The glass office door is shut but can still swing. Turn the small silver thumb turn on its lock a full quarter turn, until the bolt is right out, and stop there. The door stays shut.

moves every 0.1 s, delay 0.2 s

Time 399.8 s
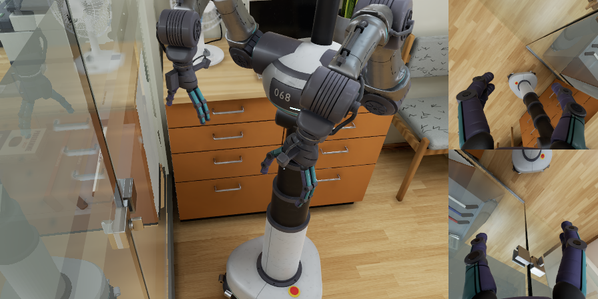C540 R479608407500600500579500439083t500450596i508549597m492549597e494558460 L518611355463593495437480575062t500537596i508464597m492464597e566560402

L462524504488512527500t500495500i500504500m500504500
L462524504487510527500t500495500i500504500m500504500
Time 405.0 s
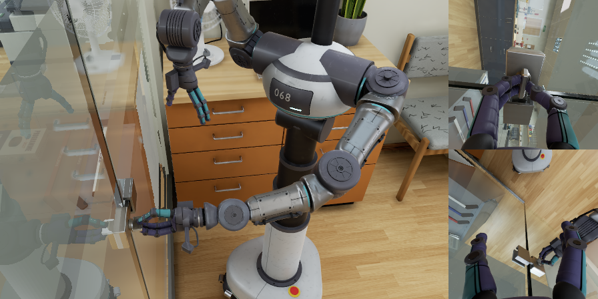C540 R479607407500600500579500439083t500450596i508549597m492549597e494558460 L460639359401499487502401489002t500506595i508494596m492492597e554631383

hold
Li500522486m500529481
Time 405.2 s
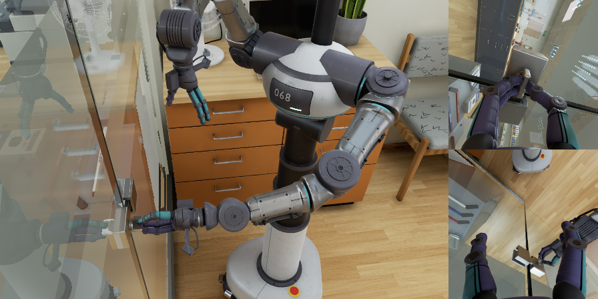C540 R479607407500600500579500439083t500450596i508549597m492549597e494558460 L460639359401499487504404474002t500506595i508495596m492491597e554631383

hold
Lt500479485i500517490m500523487
L499499502499500500500t500492496i500506497m500509497
L499499502496500500500t500501500i500499500m500500501
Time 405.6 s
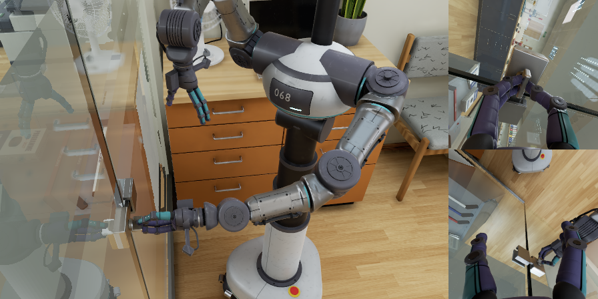C540 R479607407500600500579500439083t500450596i508549597m492549597e494558460 L460639359401499487504404473002t500507595i508495596m492491597e554631383

L499499501495500500500m500499500
L500499501495500500500
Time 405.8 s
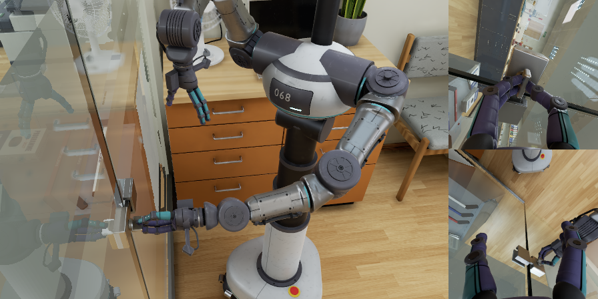C540 R479607407500600500579500439083t500450596i508549597m492549597e494558460 L460639359401499487504403476005t500508595i508494596m492490598e554631383

L504499501t500501500i500500499m500500499
L511500502t500503500i500498499m500498499
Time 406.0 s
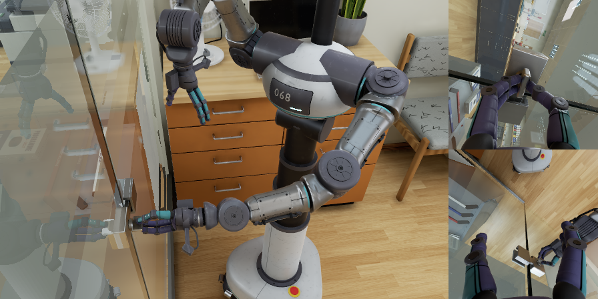C540 R479607407500600500579500439083t500450596i508549597m492549597e494558460 L460639359401499487504402480007t500508595i508492597m492489598e554631383

L524500503t500508500i500492499m500494499
L536500505t500511500i500488500m500491499
